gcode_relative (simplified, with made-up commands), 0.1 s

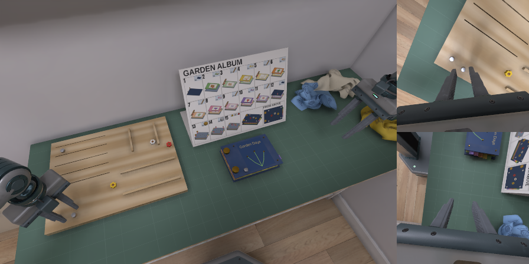R 469 -464 939, 0 26 -97, 100 0 0, 50. L 503 455 860, 0 0 -100, 64 -77 0, 34. Base. Camera 223 143 1522, 54 -19 -82, -32 -95 1

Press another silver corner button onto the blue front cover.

G4 P0
